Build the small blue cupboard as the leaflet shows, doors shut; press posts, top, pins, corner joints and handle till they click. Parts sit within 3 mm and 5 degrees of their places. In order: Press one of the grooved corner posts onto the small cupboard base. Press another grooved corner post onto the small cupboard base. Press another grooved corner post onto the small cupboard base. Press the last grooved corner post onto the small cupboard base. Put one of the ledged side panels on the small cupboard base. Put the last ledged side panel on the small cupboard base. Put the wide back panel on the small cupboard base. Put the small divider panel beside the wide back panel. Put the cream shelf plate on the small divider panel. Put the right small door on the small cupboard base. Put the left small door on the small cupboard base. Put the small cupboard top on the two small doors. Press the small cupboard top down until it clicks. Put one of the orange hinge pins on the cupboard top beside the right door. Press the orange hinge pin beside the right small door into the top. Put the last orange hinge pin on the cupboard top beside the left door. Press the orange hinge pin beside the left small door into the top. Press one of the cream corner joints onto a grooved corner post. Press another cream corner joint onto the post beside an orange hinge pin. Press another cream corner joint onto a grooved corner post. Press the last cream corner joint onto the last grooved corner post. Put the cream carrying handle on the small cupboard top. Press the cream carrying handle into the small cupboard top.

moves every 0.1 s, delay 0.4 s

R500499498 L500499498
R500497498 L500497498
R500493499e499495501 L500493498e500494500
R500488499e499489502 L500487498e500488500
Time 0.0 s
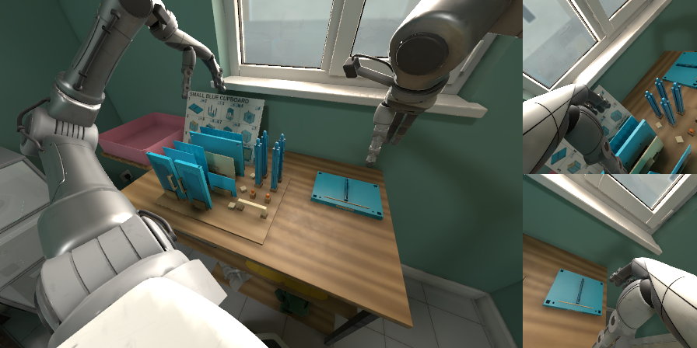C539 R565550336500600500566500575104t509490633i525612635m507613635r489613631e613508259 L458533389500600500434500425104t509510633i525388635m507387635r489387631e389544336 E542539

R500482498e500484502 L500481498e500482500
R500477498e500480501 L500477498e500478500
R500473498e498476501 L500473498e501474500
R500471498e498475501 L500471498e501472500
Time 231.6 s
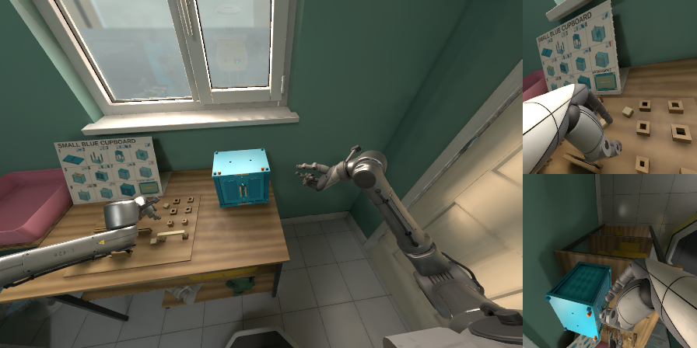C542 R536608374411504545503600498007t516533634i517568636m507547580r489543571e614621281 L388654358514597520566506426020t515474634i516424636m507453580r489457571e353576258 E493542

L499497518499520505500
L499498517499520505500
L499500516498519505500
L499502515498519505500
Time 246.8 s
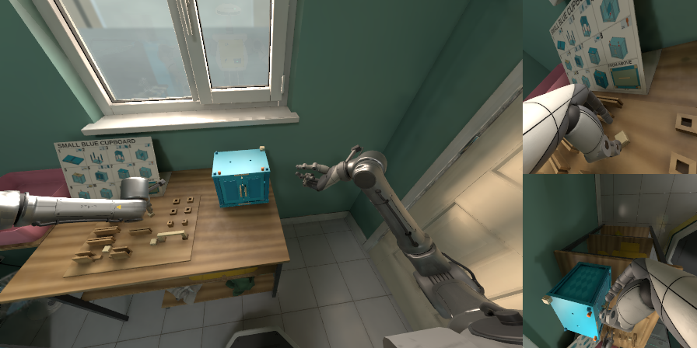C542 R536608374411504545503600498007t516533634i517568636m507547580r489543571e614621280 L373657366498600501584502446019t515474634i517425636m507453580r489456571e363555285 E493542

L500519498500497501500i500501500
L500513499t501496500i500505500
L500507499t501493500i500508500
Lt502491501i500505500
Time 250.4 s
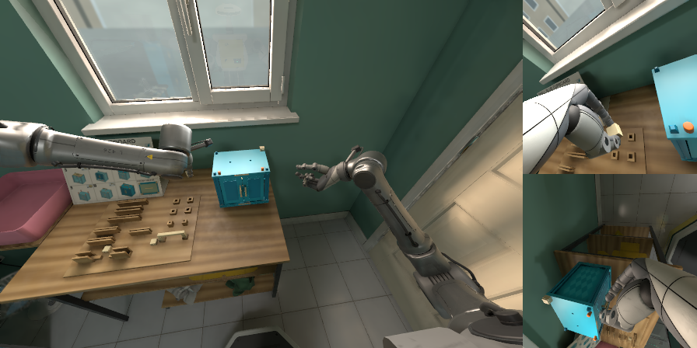C542 R536608374411504545503600498007t516533634i517568636m507547580r489543571e613621280 L432609376498600502559503419007t516466634i517434635m507452568r489454560e380530302 E493542

L555494508500508500500t501481494
L555497508501508499500t501481494
L555500508501508499500t501481494e542507518
L555503508501509499500t501480494e543507516
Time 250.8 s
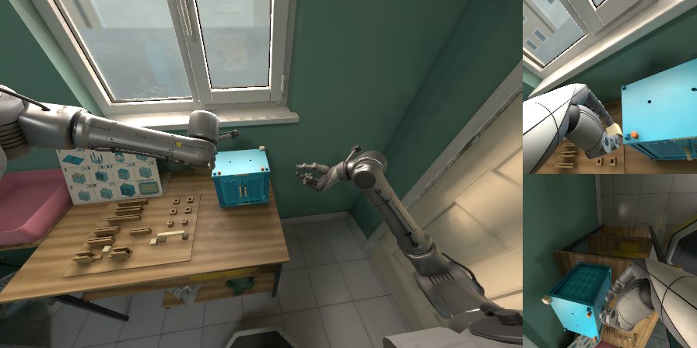C542 R536608374411504545503600498007t516533634i517568636m507547580r489543571e613621280 L454603380498600502550503413007t516466634i517434635m507452568r489454560e393527311 E493542

L555507508501510500500t501480494e543510514
L552511507501511500500t501481494e541514512
L545512506501512499500t501481493e534514509
L534512505501512499500t501481493
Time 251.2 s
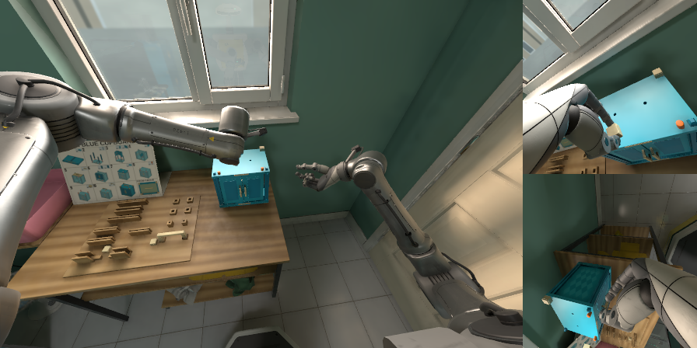C542 R536608374411504546503600498007t516533634i517568636m507547580r489543571e613621280 L477602384499600502540502408007t516466634i517434635m507452568r489454560e410529319 E493542

L521510502501509499500t501481493
L510507500500506499500t501481494
L503504500500504499500t501481494
L501502500501503499500t501481494
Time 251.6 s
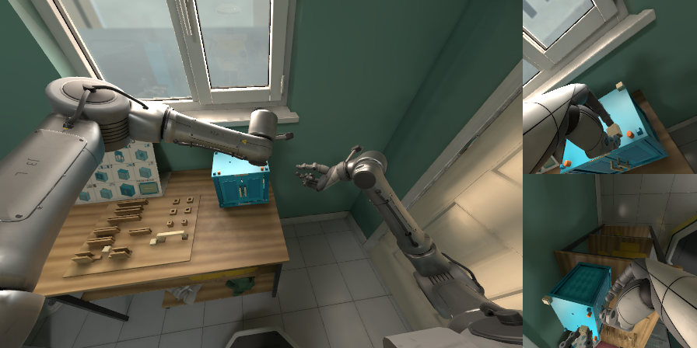C542 R536608374411504546503600498007t516533634i517568636m507547580r489543571e613621280 L498606387498600502526502403007t516466634i517434635m507452568r489454560e426532324 E493542

L500500499501502499500t501481494
L499500499t501481494
Lt501481494
Lt501481494
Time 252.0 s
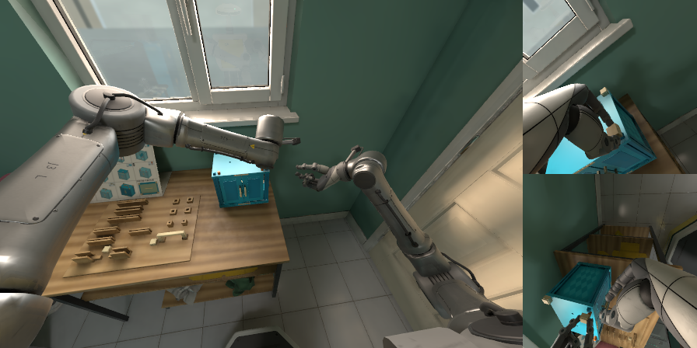C542 R536608374411504545503600498007t516533634i517568636m507547580r489543571e613621280 L505610388499600502516502401007t516466634i517434635m507452568r489454560e430536325 E493542

Lt500480494
Lt500480494
Lt500481494
Lt500481493
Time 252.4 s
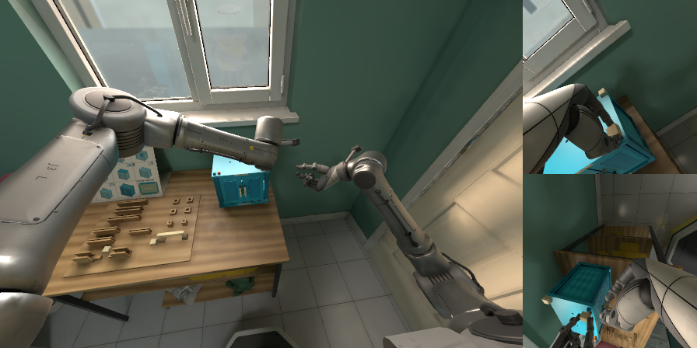C542 R536608374411504545503600498007t516533634i517568636m507547580r489543571e613621280 L505610389500600503514503401007t516466634i517434635m507452568r489454560e429536325 E493542

L499499498t500481493
L498499498t500481493
L497499498t500481494
Lt500481494
Lt500481494
Lt500481494
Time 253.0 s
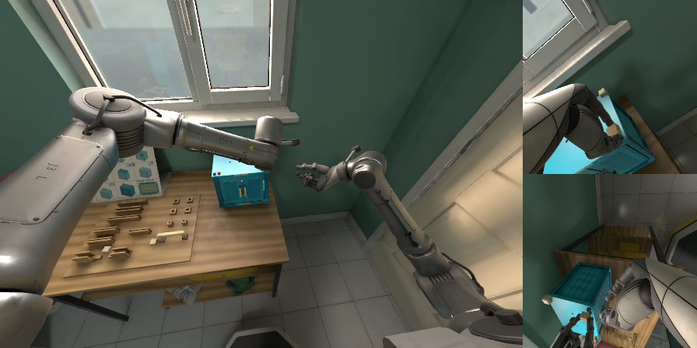C542 R536608374411504545503600498007t516533634i517568636m507547580r489543571e613621280 L505610388500600503514503401007t516466634i517434635m507452568r489454560e429536325 E493542

Lt500481494
L500500499t500481494
L500501499t500480494
L499502498t500480494
L499503498t500481494
L499504498t500481493
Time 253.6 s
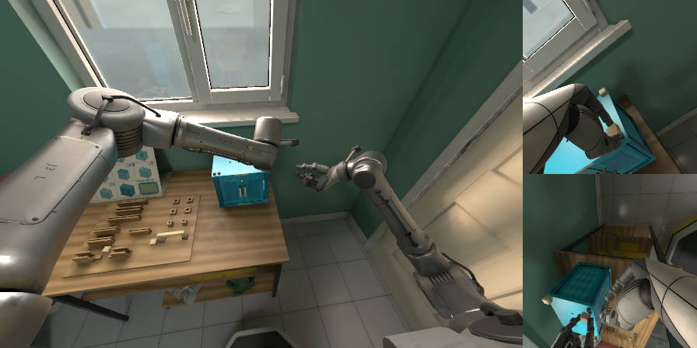C542 R536608374411504545503600498007t516533634i517568636m507547580r489543571e613621280 L505610388500600503514503401007t516466634i517434635m507452568r489454560e428536325 E493542

L499507499t500481493
L499510499t500481493
L499513499500500501500t500481494
L499512499t500481494
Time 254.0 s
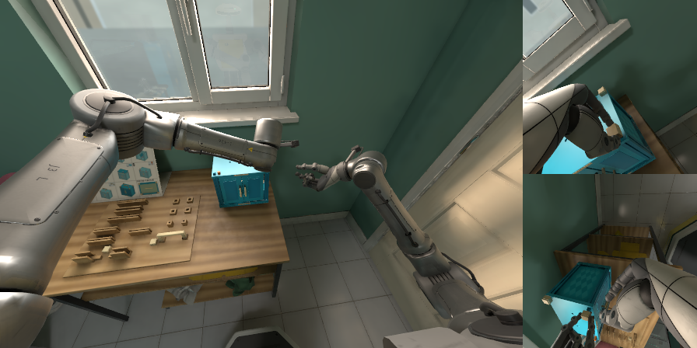C542 R536608374411504545503600498007t516533634i517568636m507547580r489543571e613621280 L505612388500600503514503401007t516466634i517434635m507452568r489454560e429537325 E493542

L499511498t500481494
L499507499t500481494
L498502499t501481494e502498500
L498497499t501481494
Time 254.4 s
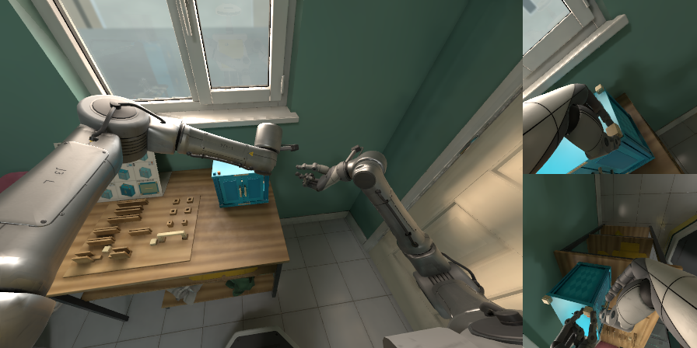C542 R536608374411503545503600499007t516533634i517568636m507547580r489543571e613621280 L505615389499600503514503401007t516467634i517434635m507452568r489454560e429540326 E493542

L499495498t501481494
Lt502481494
L499496498t502481494
Lt502481494
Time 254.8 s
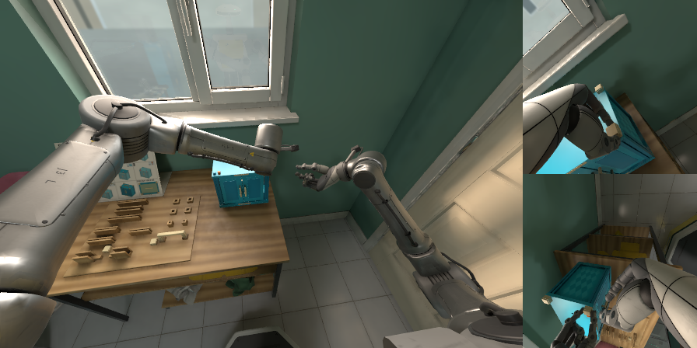C542 R536608374411503545503600498007t516533634i517568636m507547580r489543571e613621280 L505615389499600503514503401007t516466633i517434635m507452568r489454560e430540326 E493542

Lt502481494
Lt501488497i502512497
L499496498t500498500i500502500
Lt500501500i500500499
L498496499i500500499
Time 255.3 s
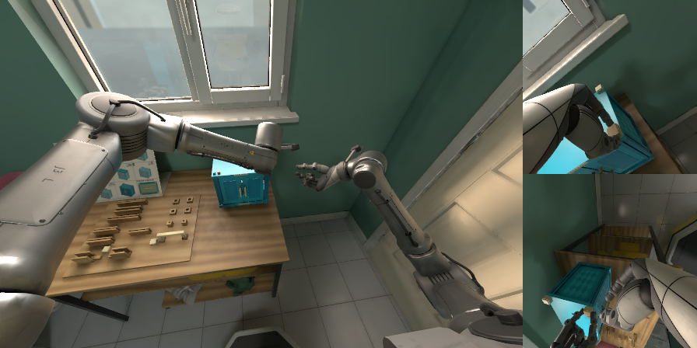C542 R536608374411504545503600498007t516533634i517568636m507547580r489543571e613621280 L505614388499600503514503401007t516467634i517434635m507452568r489454560e430538325 E493542

Lt500501499i500500499
Li500499500
Lt500503500i500496500
Lt499505500i500494500m500502503r500502504
Lm500501508r500503507
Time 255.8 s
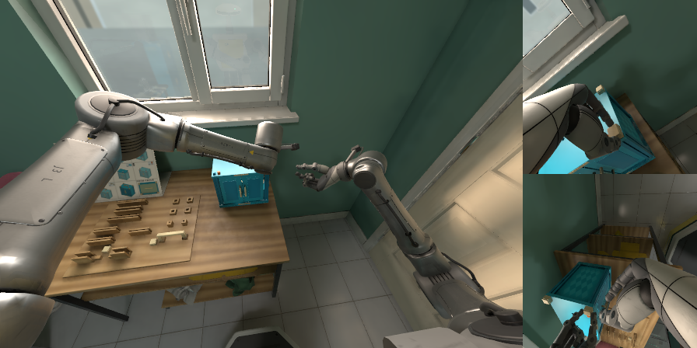C542 R536608374411504545503600498007t516533634i517568636m507547580r489543571e613621280 L505614388499600503514503401010t515468634i516432635m507452568r489454560e429538325 E493542

L500495498t500502500m500502508r500502508
L499487498t500501501i500498501m499500507r500501506
L490480494m499500502r500500504
L475478487m500500502
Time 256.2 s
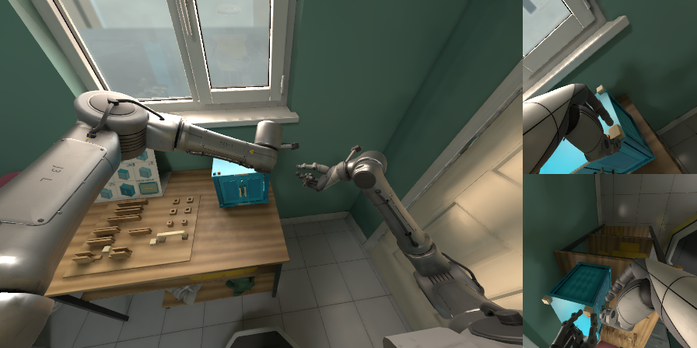C542 R536608374411504545503600498007t516533634i517568636m507547580r489543571e613621280 L505613388499600503514503401015t515471634i517428635m507452569r489454561e429538325 E493542

L460481481m500499502e460484490
L452489477e454487487
L448496475e451492484
L448502474m500500501r500500501e452497482
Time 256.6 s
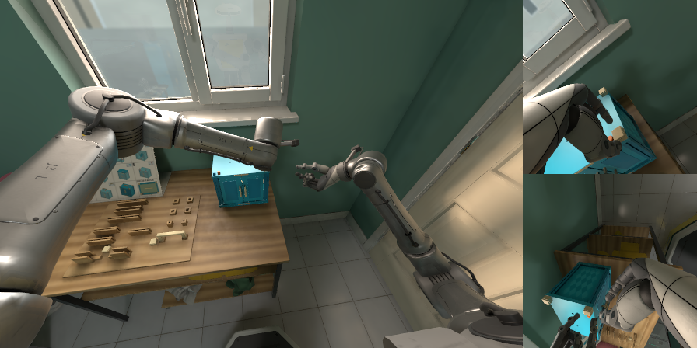C542 R536608374411503545503600498007t516533634i517568636m507547580r489543571e613621280 L504609388499600503514503401019t514474634i517424636m507454578r489457570e428535325 E493542

L448505474e452499479
L448508474e454501477
L449511475e455504475
L449513475e456507473
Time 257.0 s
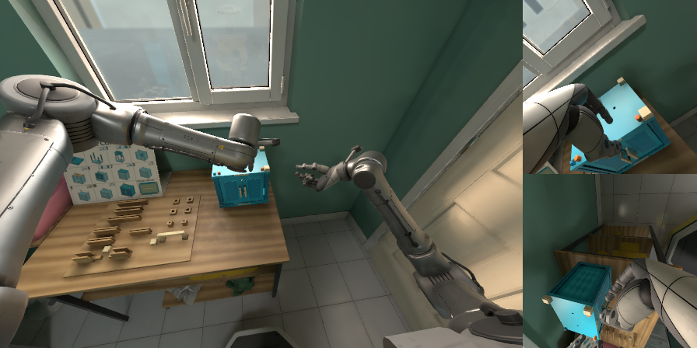C542 R536608374411503545503600498007t516533634i517568636m507547580r489543571e613621280 L487604379499600504514504401019t514474634i517424636m507453580r489456571e410530320 E493542

L449516475e458509471
L450517475e460509469
L452519476e463510468
L453521476e465511466
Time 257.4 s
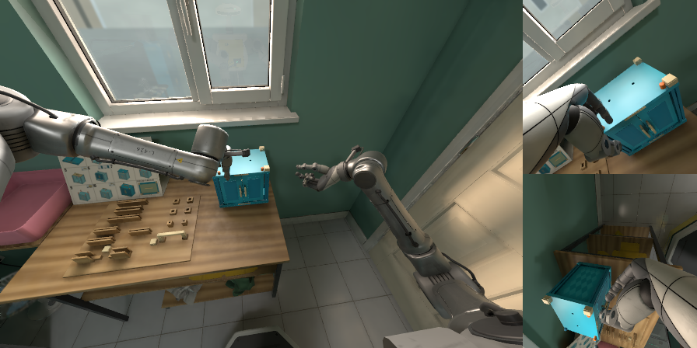C542 R536608374411503545503600498007t516533634i517568636m507547580r489543571e613621280 L466607369499600503514503401019t514474634i517424636m507453580r489456572e390530310 E493542

L453523476e468511465
L454525477
L455526478
L456528478
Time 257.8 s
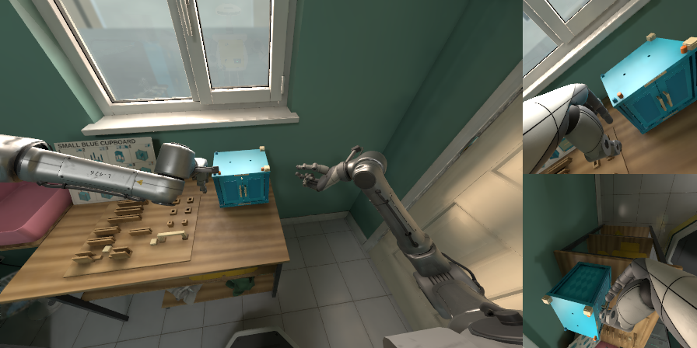C542 R536608374411504545503600498007t516533634i517568636m507547580r489543571e613621280 L446614360499600503514503401019t514474634i517424636m507453580r489456572e373534297 E493542

L457529478
L457530478e482509467
L458532479
L459533480
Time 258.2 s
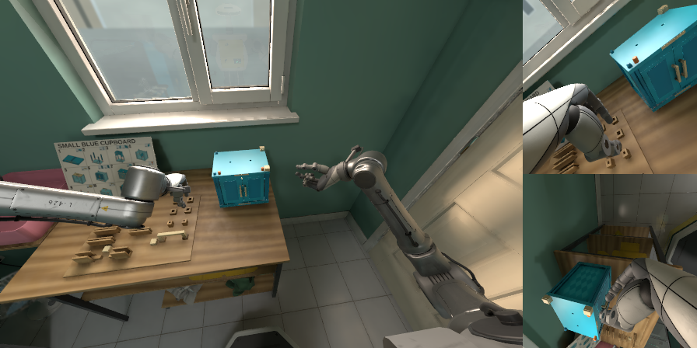C542 R536608374411504545503600498007t516533634i517568636m507547580r489543571e614621280 L427624351499600503514503401019t514474634i517424636m507453580r489456572e361539282 E493542

L461535480
L463534481500499499500
L469531484
L477524488
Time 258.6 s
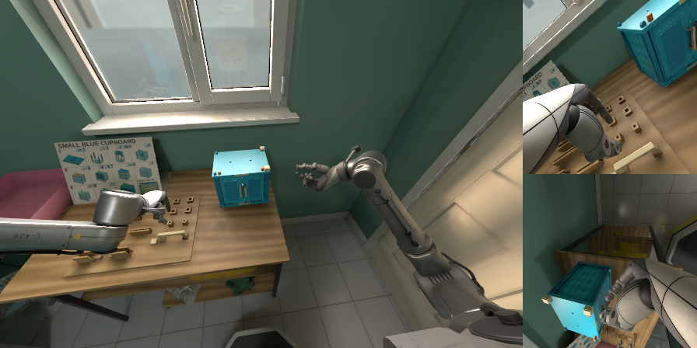C542 R536608374411504545503600498007t516533634i517568636m507547580r489543571e614621280 L410637342499600503514503401019t514474634i517424636m507453580r489456572e353543268 E493542

L487516493e498506497
L493509496
L497504498
hold
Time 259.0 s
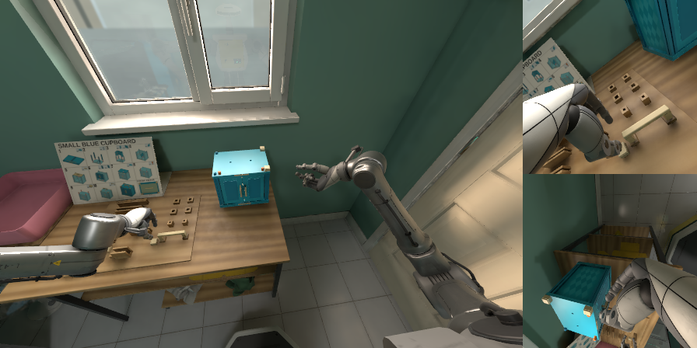C542 R536608374411504545503600498007t516533634i517568636m507547580r489543571e614621280 L395651335500600502515502401019t514474634i517424636m507453580r489456572e349549257 E493542

hold
L501499499
hold
hold
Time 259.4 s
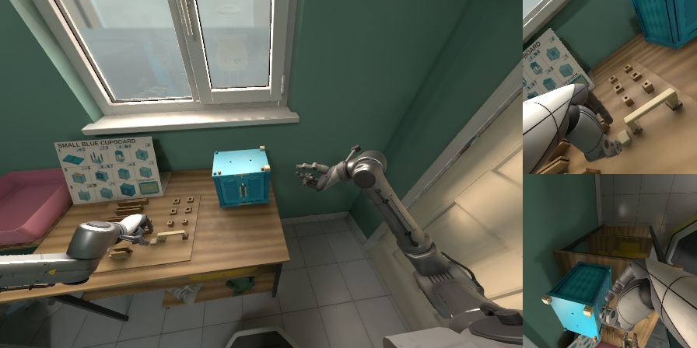C542 R536608374411504545503600498007t516533634i517568636m507547580r489543571e614621281 L391656333500600502515502401019t514474634i517424636m507453580r489456572e348550256 E493542

L502499500
L503499500
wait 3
L501508499
L501516499500499500500
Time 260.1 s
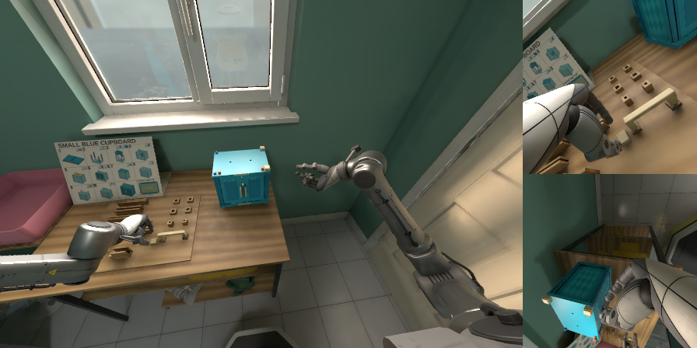C542 R536608374411504545503600498007t516533634i517568636m507547580r489543571e614621281 L391656333500600502515502401019t514474634i517424636m507453580r489456572e349551256 E493542

L501521499500498500500
L500519499t501497500i500504500
L501513499501498501500t501494500i500507500
Li500507500
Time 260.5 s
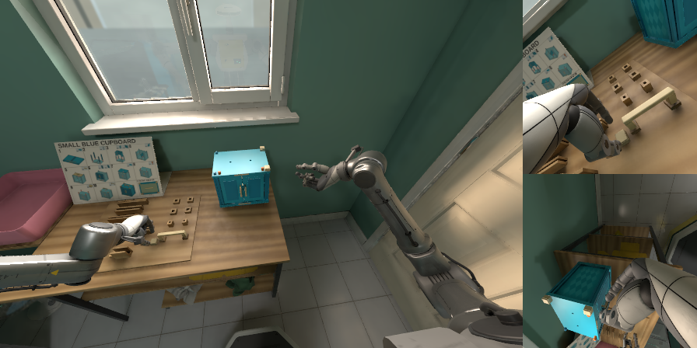C542 R536608374411504545503600498007t516533634i517568636m507547580r489543571e614621281 L392659333500600502515502401019t514474634i517424636m507453580r489456572e349551257 E493542

L501500499500500500500t501495500i500507500
Lt501496500i500506500
Lt500499500i500503499
Lt500492498i501510497m500500499r500500499
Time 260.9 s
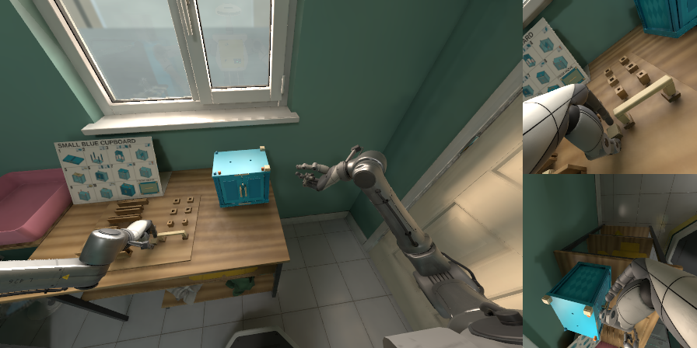C542 R536608374411504545503600498007t516533634i517568636m507547580r489543571e614621281 L392665333499600503518503402013t515470634i517429636m507453580r489456572e350558258 E493542

Lt501485495i502516494m500500496r500500497
Lt502481493i503519493
Lt502480493m500500496r500500497
Lt502480494i504519493m500500497r500500497
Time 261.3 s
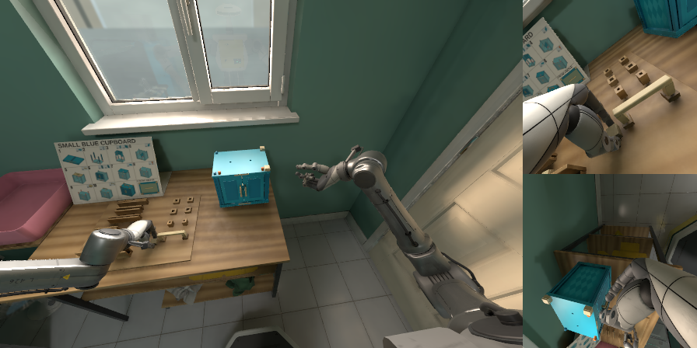C542 R536608374411504545503600498007t516533634i517568636m507547580r489543571e614621281 L392665333500600502517502402009t515468635i517433636m507453580r489456572e349558259 E493542

L501498499t501480494m500500497r500500497
L501494499t502480494i503519493m500500497r500499497
L500489499t501480494m500500497r500499497
L500483499t502481494m500500497r500499497
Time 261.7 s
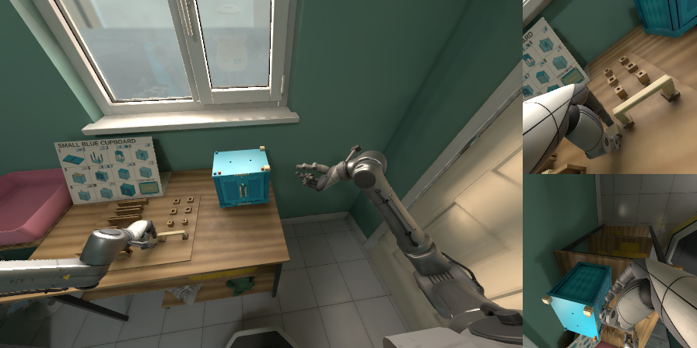C542 R536608374411504545503600498007t516533634i517568636m507547580r489543571e614621281 L392665333500600502517502402007t516467634i517435635m507453576r489456568e350558259 E493542

L501478501t502480494m500500497r500499497e499485499
L505473506t502480494m500499497e500482505
L510470513t502480494r500499498e502482509
Re499500502 L517468524t502480494e506484519
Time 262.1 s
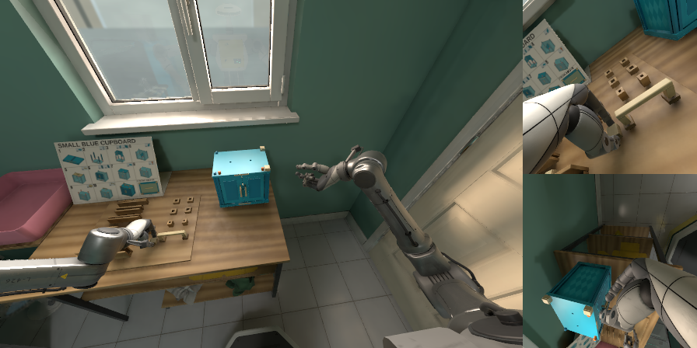C542 R536608374411504545503600498007t516533634i517568636m507547580r489543571e614621281 L392663333500600502517502402007t516467634i518435636m507453572r489455564e349557258 E493542

L523467534t502480494m500499499r500499499e510486528
L527469539500501500500t502480494e514489534
L529471541t502480494e516488537
L529472541t502480494
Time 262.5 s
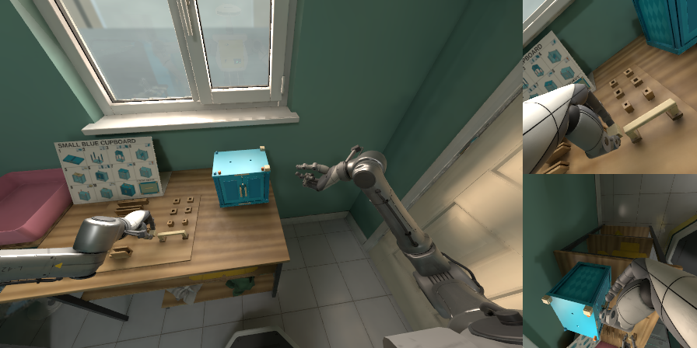C542 R536608374411504545503600498007t516533634i517568636m507547580r489543571e614621281 L394652337500600503517503402007t516467634i518435636m507452568r489454561e349550259 E493542

L529472541t502480494
L529473541t502480493
L529472542t502480493
L529473542t502480493e527487536
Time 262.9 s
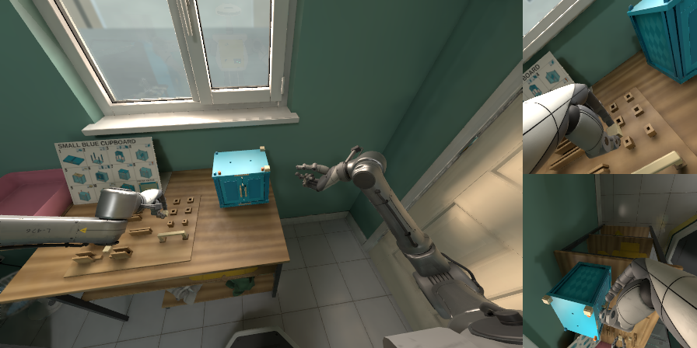C542 R536609374411504545503600498007t516533634i517568636m507547580r489543571e613622280 L405641353500600502516502401008t516467634i518435636m507451568r489453560e354545270 E493542

L528473541501501501500t502480494e531486536
L528474541t502480494
L529474542t502480494
L529474542t502480494
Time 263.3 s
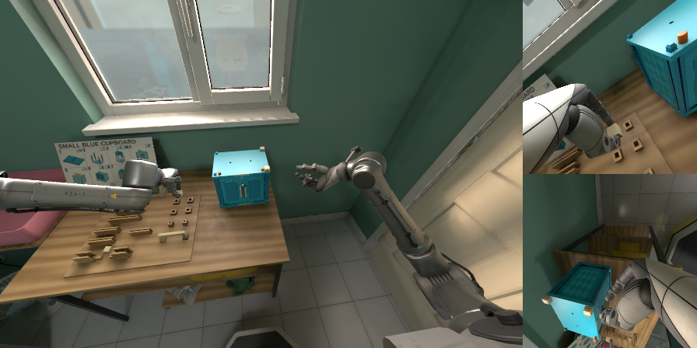C542 R536609374411504546503600498007t516533634i517568636m507547580r489543571e613621280 L416630370500600502516502401008t516467634i518434636m507451568r489453560e362541285 E493542

L529476543t503480493
L529478543t503480493e540493530
L529480542t503480493e542496529
L527483539501501500500t503481494e541499526
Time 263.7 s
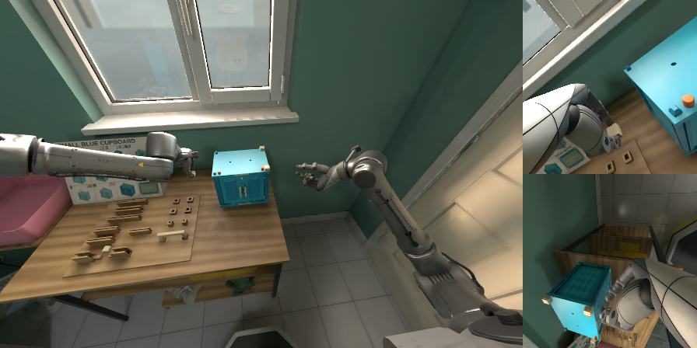C542 R536608374411504545503600498007t516533634i517568636m507547580r489543571e613621280 L428619388500600502515502401008t516467634i518435636m507451568r489453560e374535298 E493542

L523489533e537504522
L516494525t503480494
L510498516
L505500509
